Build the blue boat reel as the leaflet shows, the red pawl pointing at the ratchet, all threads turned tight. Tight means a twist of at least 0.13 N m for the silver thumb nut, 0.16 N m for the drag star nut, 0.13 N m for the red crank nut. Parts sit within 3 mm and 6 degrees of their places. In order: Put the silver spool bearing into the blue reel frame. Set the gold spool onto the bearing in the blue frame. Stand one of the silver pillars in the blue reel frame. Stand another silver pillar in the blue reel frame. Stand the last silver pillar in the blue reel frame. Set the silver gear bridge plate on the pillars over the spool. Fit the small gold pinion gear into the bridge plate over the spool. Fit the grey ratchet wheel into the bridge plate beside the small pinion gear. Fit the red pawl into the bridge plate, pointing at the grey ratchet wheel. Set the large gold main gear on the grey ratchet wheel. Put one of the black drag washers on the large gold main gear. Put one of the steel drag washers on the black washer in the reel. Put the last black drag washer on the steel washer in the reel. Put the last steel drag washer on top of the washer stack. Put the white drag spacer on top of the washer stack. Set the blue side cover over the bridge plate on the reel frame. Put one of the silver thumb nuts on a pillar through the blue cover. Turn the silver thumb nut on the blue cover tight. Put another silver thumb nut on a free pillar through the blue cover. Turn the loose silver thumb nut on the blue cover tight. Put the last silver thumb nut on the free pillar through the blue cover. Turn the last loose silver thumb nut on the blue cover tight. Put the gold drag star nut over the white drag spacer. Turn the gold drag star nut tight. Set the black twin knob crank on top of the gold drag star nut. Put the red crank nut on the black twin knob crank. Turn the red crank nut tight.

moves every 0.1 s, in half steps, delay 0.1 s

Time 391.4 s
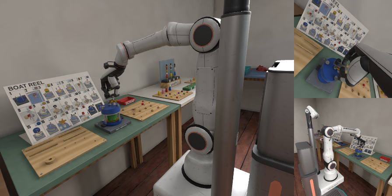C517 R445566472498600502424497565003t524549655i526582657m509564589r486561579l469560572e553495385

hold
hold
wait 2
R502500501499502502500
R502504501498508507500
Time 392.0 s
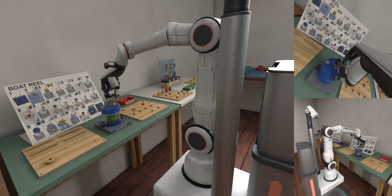C517 R446566472497600502424497565003t524549655i526582657m509564589r486561579l469560572e553495385

R502508501498508507500
R502508499
R502508499
R502510499
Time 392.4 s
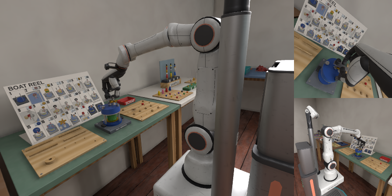C517 R446568473494600501427495568003t524549655i526582657m509564589r486561579l469560572e553495384

R502510499
R502508499
R502508499
R500508500
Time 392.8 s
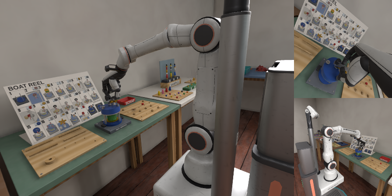C517 R446570472494600501427495568003t524549655i526582657m509564589r486561579l469560572e553495384

R500506500
R502502499
R502500499
hold
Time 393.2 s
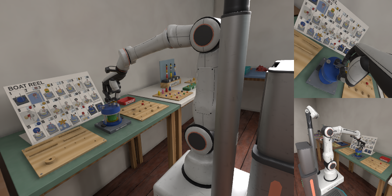C517 R446571473494600501427495568003t524549655i526582657m509564589r486561579l469560572e553495385

Rt502510495i501492496
Rt501505498i500496498
Rt499500500i500499500
Rt500499500i501501500
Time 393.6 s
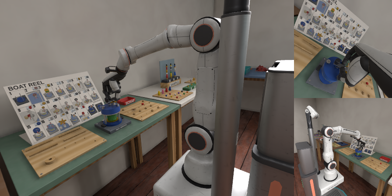C517 R446571473494600501427495568003t525549655i526583657m509564589r486561579l469560572e553495385

Rt500498500i500502500
Rt500497500i500503500
Ri499504500m500498507r500499502l500499502
Rm500499508r500497509l501497508
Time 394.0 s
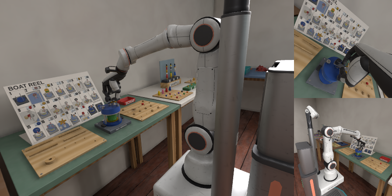C517 R446571472494600501427495568007t524547655i526585657m509564589r486561579l469559572e553495385

Rm499499508r500498506l501498505
Rm499500508r500496506l501498508
Rm500499507r500497505l501499506
R502490499i500500499m500500503
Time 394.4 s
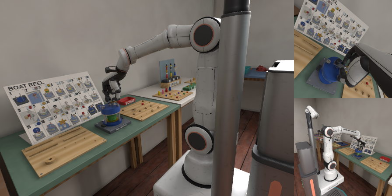C517 R446571472494600501427495568008t524546655i525588657m509562601r486557588l469556581e553495385

R502474499m500500503r500500503
R504458505t500499500i499501500r500501502l500500501
R508446514500498500500r500501502
R517448530499494498500m500500501r500501502
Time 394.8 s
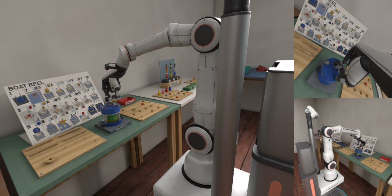C517 R446565473494600501427495568008t524546655i525588657m509562604r486556592l470556584e553495384

R529458548499490498500m500500501
R537480566500486500500
R546498584500482500500
R551516593499480498500
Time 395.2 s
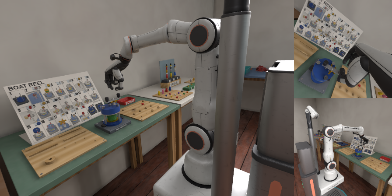C517 R452557485494600500421495561009t524545655i525589657m509562605r486557594l469556584e549495389

R551528593502480499500
R550536589502482499500
R549542586502482499500
R549548586502482499500
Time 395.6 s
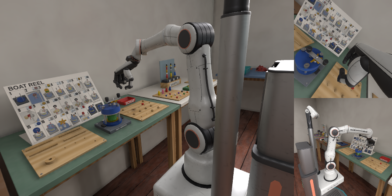C517 R463564505495600499413496548009t524545655i525589657m509562605r486557594l469556584e543497403

R546550584502482499500
R546552582502484499500
R545556578502484499500
R547560578501484498500
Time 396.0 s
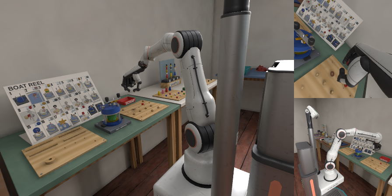C517 R473575523495600499407496536009t524545655i525589657m509562605r486557594l469556584e541502421

R543562575502484499500
R540566571502484499500
R537570566502486499500
R530564551502490499500
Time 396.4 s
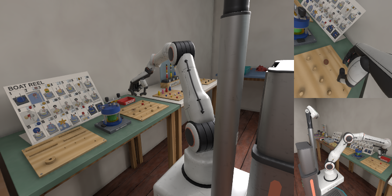C517 R482589539496600499403496524009t524545655i525589657m509562605r486557594l469556584e540513439

R520552532502494499500
R508532514
R503514503
hold
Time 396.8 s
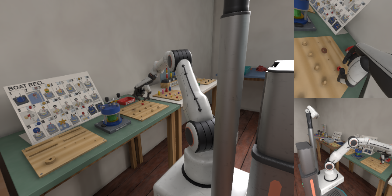C517 R485600546496600499402496520009t524545655i525589657m509562605r486557594l469556585e540518445

hold
R499496496
hold
hold
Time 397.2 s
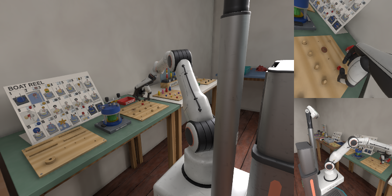C517 R485600546496600500402496520009t524545655i525589657m509562605r486557594l469556584e540518445

hold
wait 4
R499512496
R501528496
R501534498500498500500
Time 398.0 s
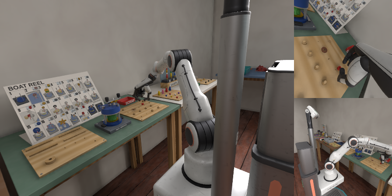C517 R485601546496600500402496520009t524545655i525589657m509562605r486557594l469556585e540518445

R501528498
R501516498
hold
hold
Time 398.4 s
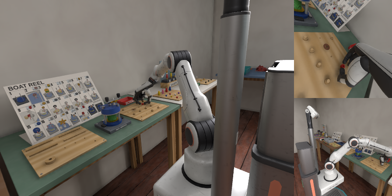C517 R485607546496600500402496519009t524545655i525589657m509562605r486557594l469556585e540519446

Rt500503500i500496500
Rt501505500i501494500
Rt500505500
Ri501494499
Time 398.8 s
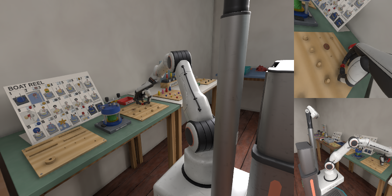C517 R485607546496600500402496519003t524549655i525585657m509562605r486557594l469556584e540519446

Rt500499499i500498498
R499498498t501501498i501496498m500500498r500501498l501500498
Rt501504497i501495497m500499495r500500496l501501496
Rt501505498r500500496
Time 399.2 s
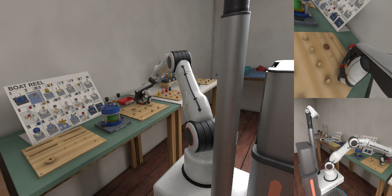C517 R485607546496600500402496519003t524548654i526582656m509562603r486557592l470556582e540519446

Rt501506498i501495498m500500495r500500496l501501496
Rm500500495r500500496l501501497
Rr500500496l500501497
Ri500495498m500500496r500501496l500501497
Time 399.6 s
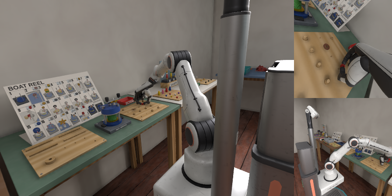C517 R485607546496600500402496519002t525549654i526582656m509561597r486557587l470558578e540519446

Rm500500496r500501496l500501497
R501496498
R501482498m500501496r499501496l500501497
R499466498
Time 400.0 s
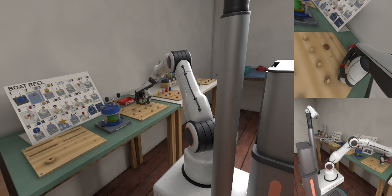C517 R485606546496600500402496519002t525549654i526582656m509562592r486558582l470559574e540519446

R498444492500502500500
R493430483500504500500m500502498r500502499l500500499
R484414467500506500500
R477410451500510500500
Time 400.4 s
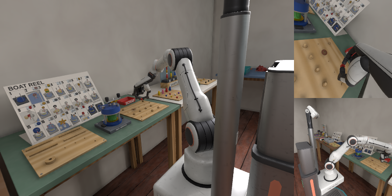C517 R483592542496600500403496522003t525549654i526582656m509564589r486560580l469559573e540514440

R468414436500514500500r499502499
R463424427500516500500
R460432424500516500500
R459438420500516500500
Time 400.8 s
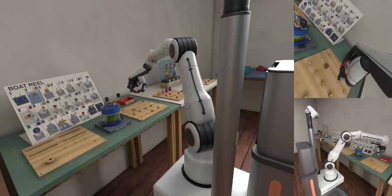C517 R476575528496600501406496533003t525549654i526582656m509564589r485561579l469559572e541503423

R457442413499518498500
R456448411499518498500
R454452409498518501500
R454460411498520501500
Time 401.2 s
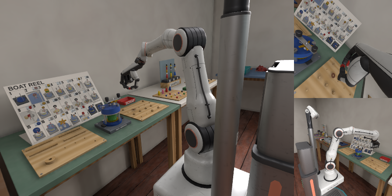C517 R466564509497600501411496546003t525549654i526582656m509564589r485561579l469559572e543497404

R453466408500520500500
R453472406500520500500
R452482404498520501500
R451492406498520501500
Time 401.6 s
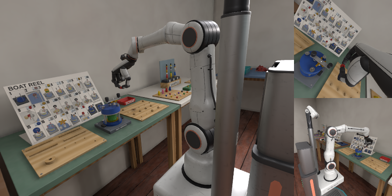C517 R455558489497600502420497560003t525549654i526582656m509564589r485561579l469559572e549495389

R459508418498518501500
R468524436499514502500
R481534464499508502500
R491534484
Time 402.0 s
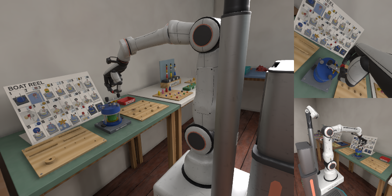C517 R448563475497600502427496568003t525549654i526582656m509564589r485561579l469559572e553495384

R498522494
R501508498
R502498499500500500500
hold
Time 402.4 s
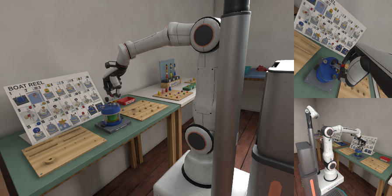C517 R448566474497600502427497568003t525549654i526582656m509564589r485561579l469559572e553495384

hold
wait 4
R502500501
R503500503
hold
